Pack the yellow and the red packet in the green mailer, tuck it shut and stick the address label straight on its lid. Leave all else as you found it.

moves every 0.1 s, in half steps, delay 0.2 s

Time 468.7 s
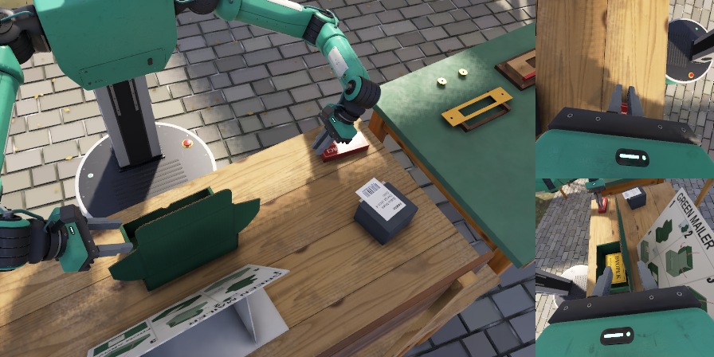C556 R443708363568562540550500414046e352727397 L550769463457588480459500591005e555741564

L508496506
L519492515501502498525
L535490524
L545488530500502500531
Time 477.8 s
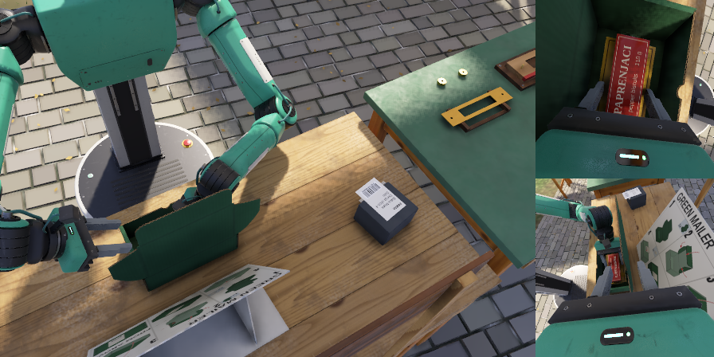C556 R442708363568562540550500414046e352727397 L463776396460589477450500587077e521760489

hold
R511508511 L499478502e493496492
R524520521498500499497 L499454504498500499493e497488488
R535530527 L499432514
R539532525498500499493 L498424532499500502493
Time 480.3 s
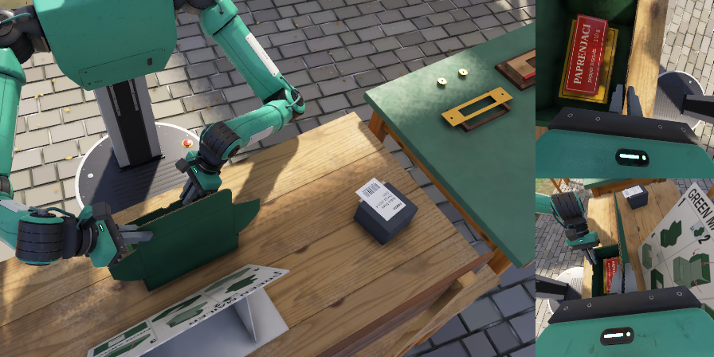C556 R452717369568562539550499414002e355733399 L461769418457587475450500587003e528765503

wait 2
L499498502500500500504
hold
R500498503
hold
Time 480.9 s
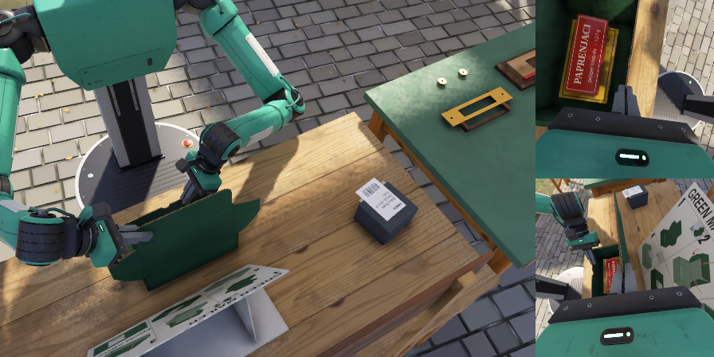C556 R452717369568562539550499414002e355733399 L461769418457587475450500586003e528765503

hold
R501498506495500496500
R500500507488500493500
R497500508478500486500 L499498502
R497502508471500483500
R497504508469500481500
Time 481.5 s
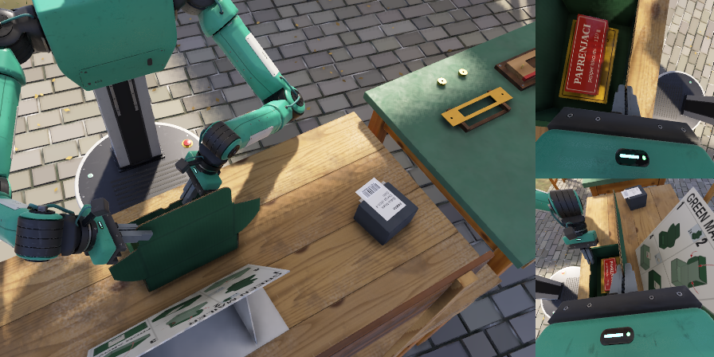C556 R452717370572561534550489414002e352736399 L461769418457587475450500586003e528765503

R498504506467502480500 L499498502
R498506506466502482500
R499508504466500482500
R499510504466500482500e479540521
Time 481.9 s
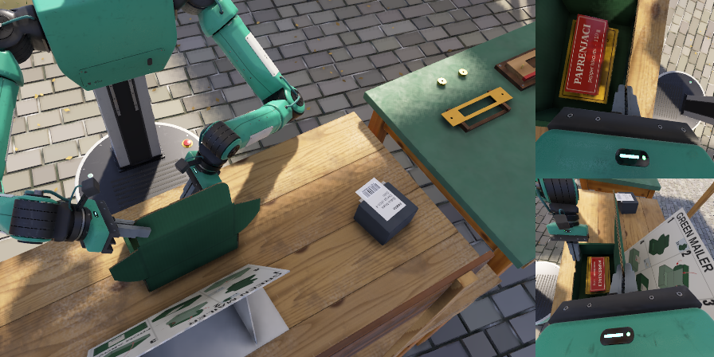C556 R451718371581556518546459421003e345742402 L461769418457587475449500586003e528765503

R499510504466500482500
R500512503467500480500
R500512503467500480500
R499512504466500482500
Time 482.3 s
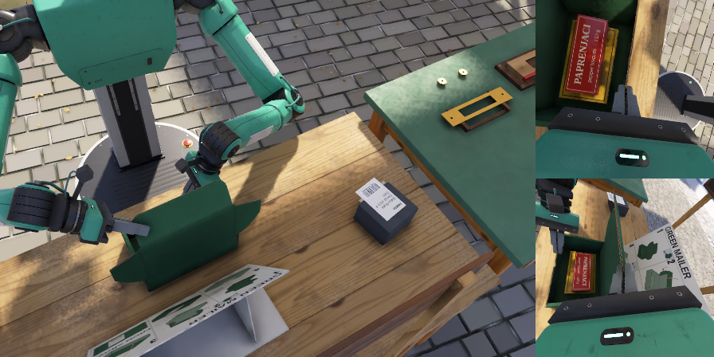C556 R451719372588548506539437433002e339749406 L461769418457587475450500586003e528765503

R500514503468500483500
R500516503468500483500
R500516503468500483500
R500516503468500483500
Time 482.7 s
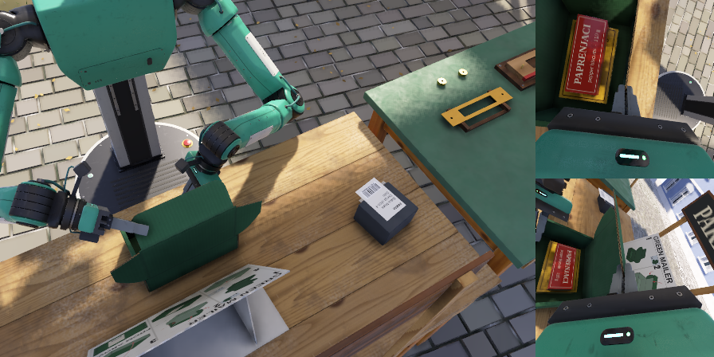C556 R450721372594533494526415454002e334757412 L461769418457587475449500586003e528765503

R500518503469498484500e494542534
R502518501469498484500
R503520500469500484500
R503520500469500484500
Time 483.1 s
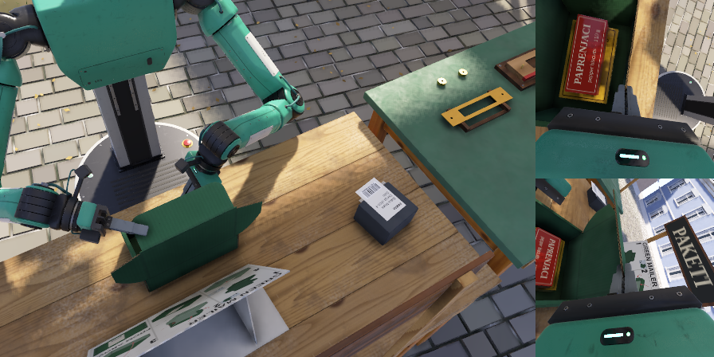C556 R450723373598518489515405474002e332766419 L461769418457587475449500586003e528765503

R504520498471500485500
R504520498474500488500
R503518500482500491500
R503514500490500497500
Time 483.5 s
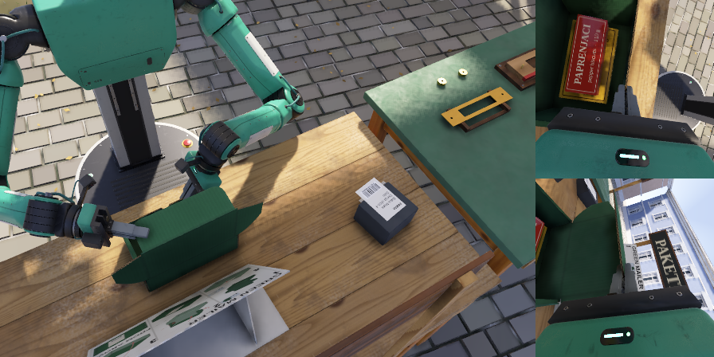C556 R451725372599501486501400497002e331773426 L461769418457587475449500586003e528765503

R503512502499500502510
R502508504506500505504
R500502503513500510500
R498496506522500514506
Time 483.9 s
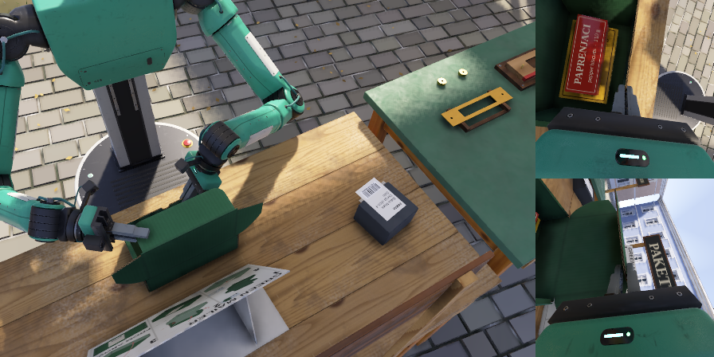C556 R451726372599499486499400500005e332774427 L461769418457587475449500586003e528765503

R496494509529500517514
R494490511533500520500
R494484511533500520509e503466467 L499498502499502502510
R490484510533500520500e506468469 L499498502499502502507
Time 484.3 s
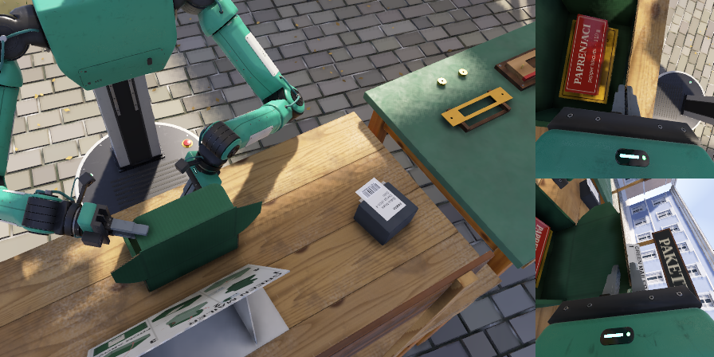C556 R450725374598513488510402481019e330769422 L461769418457587475450500586003e528765503

R488484509533500520509 L499498502500500500516
R484482508534500518500
R477478507532500517507 L500498503500500500509
R454470500532502517500 L500492503
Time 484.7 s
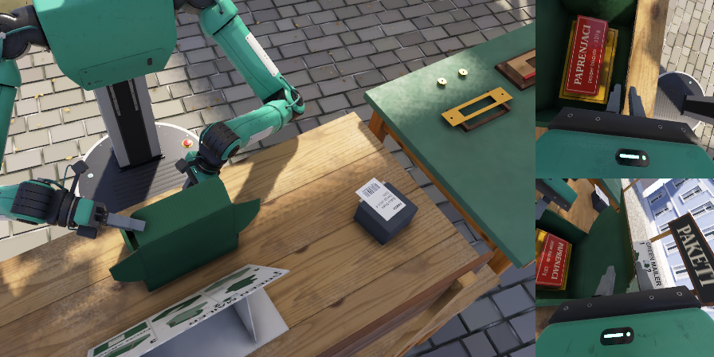C556 R447721375595530493524413457037e330761415 L461769418457587475450500586022e528765503

R438466493532506514503 L500482503500500500510
R447484480528514506500 L506456502499498502500
R465508470524522501503 L518436499496494502504
R476520466522528497500 L548446494493482502500e518486509
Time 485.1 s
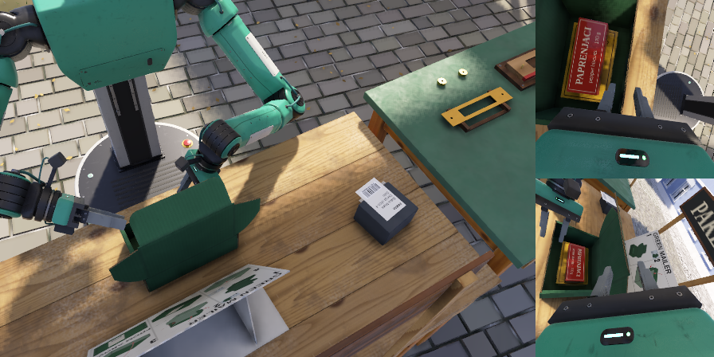C556 R436717372591540495528430435050e324753412 L462763418457586474449500586038e529763502

R478522466522530494500 L573468490489470504505e523500535
R482520468522528494500 L581480489487466507500
R482520468522528497505 L580482488485466506504
R480522467522528497500 L577480486485466506500
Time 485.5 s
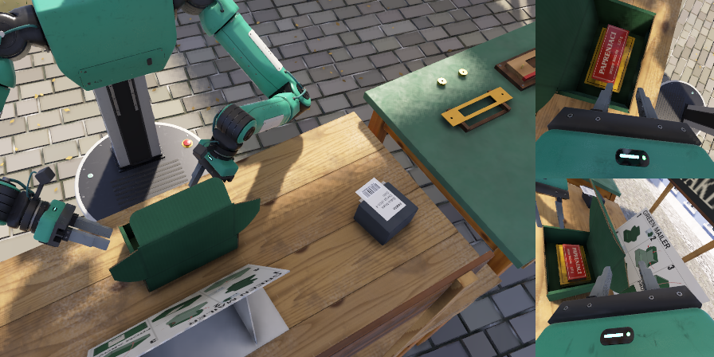C556 R431722364590539483510442419055e320756415 L477756416461582458431505572047e534762508

R477524467524528495500 L577480486487466507504
R476522466524530495500 L578482487488464506500
R476522466522530497505 L581480486486464505505
R476522466521528496500 L584480489485466506500
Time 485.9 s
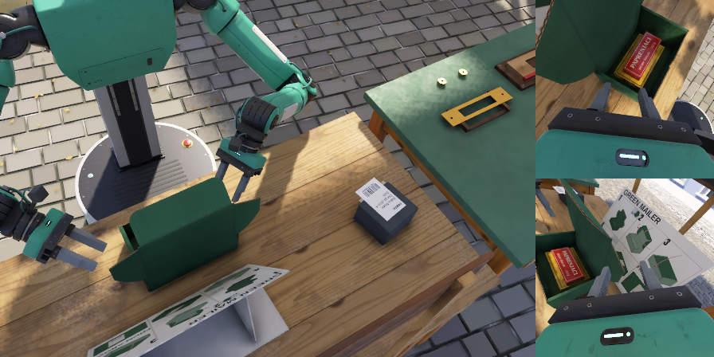C556 R427727357587541472492456410055e317758417 L492752413469576442416507554051e538762517

R477524467522528494503e507514508 L587480488485466506504e504508534
R480524470524528495500e511514506 L584480486487466507500
R486524472524528495500e516512502 L578480484487466507504
R494522478522530497500 L566482480485464506500
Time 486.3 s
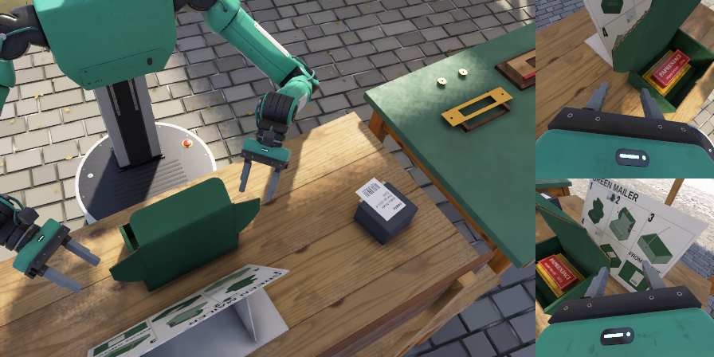C556 R422732349581544462472473408063e318760419 L511748410482567428405507530060e540763525

R502522484522530497500 L550480478485464506500
R510522490524528495500 L532480474487466507500
R515522494521526496500 L517482471487468507500
R514518495517522498500 L508486473489474504500
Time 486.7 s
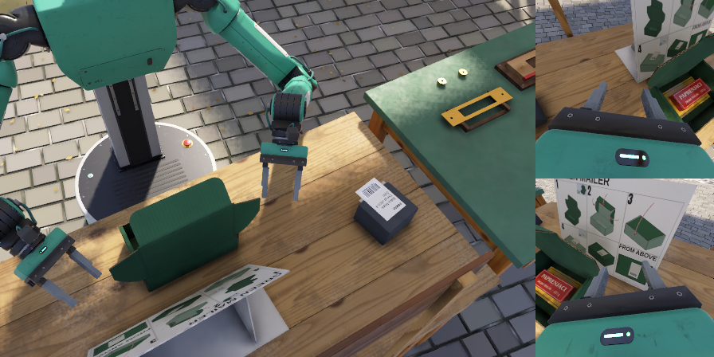C556 R423738345574549454451491413063e322763419 L522744404499558419400503504064e538766524

R510510500511516499500 L501488483493482502500
R506504502506508499500 L498492493496490502500
hold
hold
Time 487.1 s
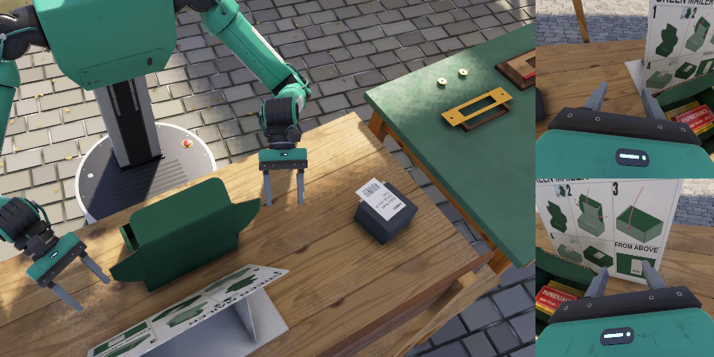C556 R425741344568553450441500419063e327765419 L523741400509553416401500489064e534768520

hold
R507498510 L490500500
R513496523 L477500500
R510496533 L470498510
R502498540 L467498520
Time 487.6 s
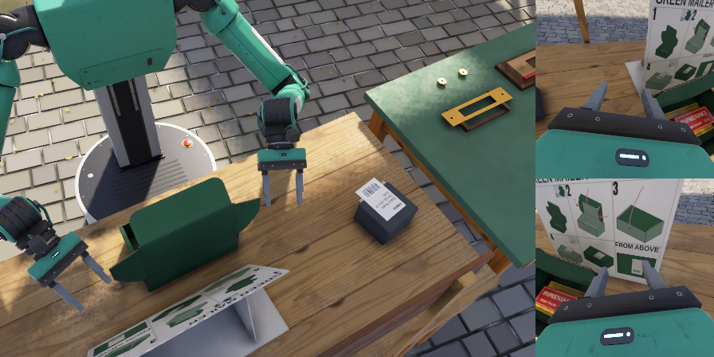C556 R426741346568553450441500419063e328765419 L522741400509553416401500489064e533769519

R499498547501498498503 L462498526
R501498551501498498503 L455498526500502500500
R507498553 L451500521
R509500550 L453502519
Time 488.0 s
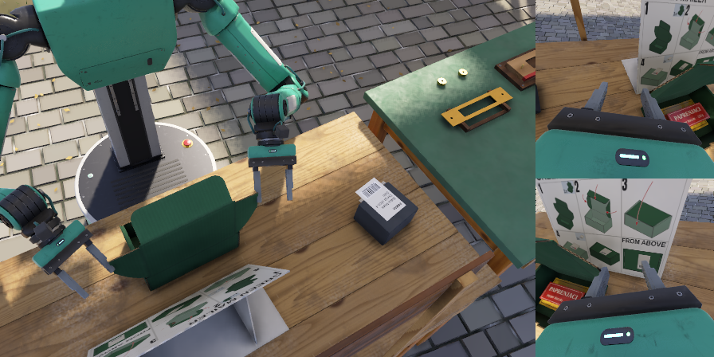C556 R426741354569553450441500419064e325767422 L515741404510553416401501489063e532771521

R515500547498496499500 L450502512500502500500
R518498542497494500500 L455498503498506499500
R521494529494484501500 L466494494498516496500
R522492514493474500500 L479492489495526494500
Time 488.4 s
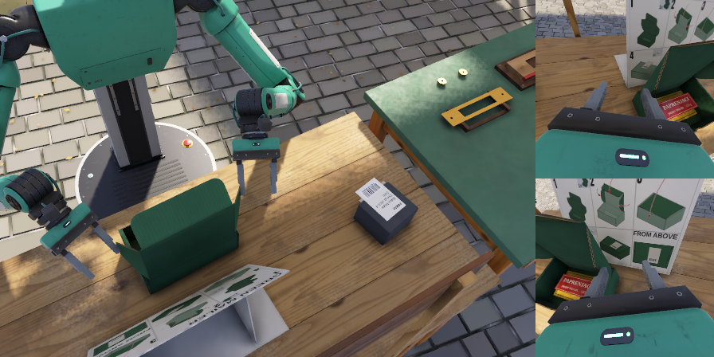C556 R428741364569552451442500418063e325769424 L505742407509553416400501490064e529773519

R521492506490470500500 L483490487494530491500
R521492506488468503500 L485488486496532489500
R519492505488466506500e503482482 L485490486497534488500
R518492503488466506500e507482480 L487492487498534486500
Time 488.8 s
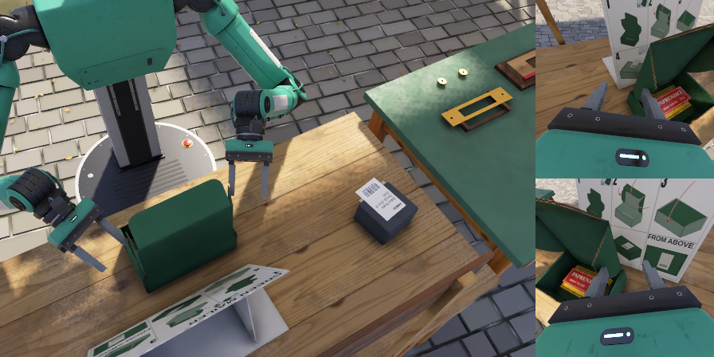C556 R433740367577550461459493409064e323766422 L501740405496551414401507509064e533769520

R516492505487466507500e509480479 L489492489498534486500
R515494504488466509500 L490490490498534486500
R515494504488466509500 L490490490498534486500
R515494504488466506500 L489492489500534487500
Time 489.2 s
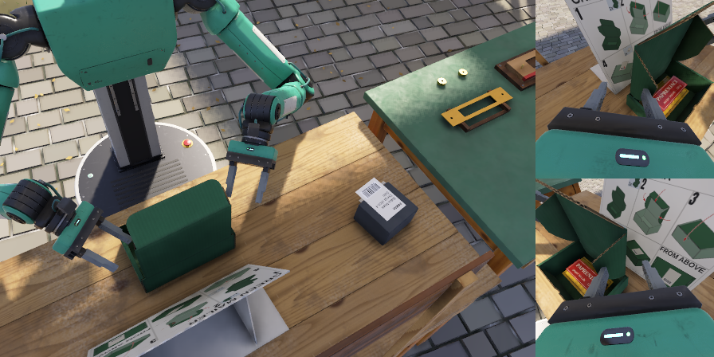C556 R437738367582552477484482403064e325762417 L498739401479552417408518534064e538763519

R515494504488468506500 L489492489500532487500
R514496505488468509500 L490492490498532486500
R514496505487468507500 L489492491498532486500
R512494507486466505500 L488494493497532488500
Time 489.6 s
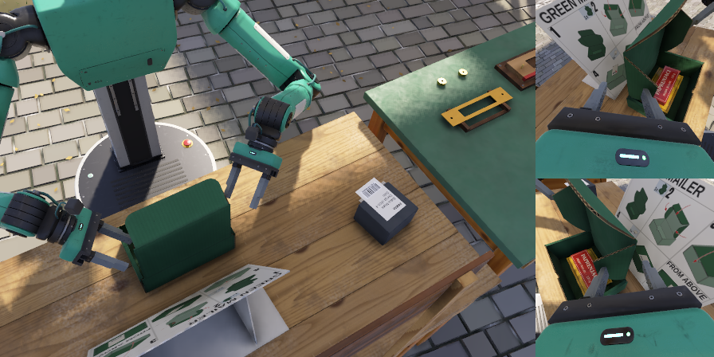C556 R440738367583555493510473404064e328757413 L496739399465556425422527556064e541757515

R513496510488466503500 L486496495494534488500
R513494510486468502500 L485496496493534487500
R511496509486468502500 L485496496493532487500
R510496510486468502500 L485496496494532488500
